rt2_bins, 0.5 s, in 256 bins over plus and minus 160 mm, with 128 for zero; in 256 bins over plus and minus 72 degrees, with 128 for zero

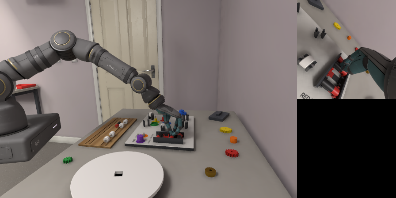R 649 -32 44, 1 0 -100, 94 -34 1, 0, tips 12 35 104, 20 41 105, 5 43 105. Base. Camera 502 -658 319, 10 97 -22, 99 -11 -5

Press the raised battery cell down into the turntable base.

0 128 128 126 128 128 128 255 128 127 128 128 128 128 128 128 128 128 128 128
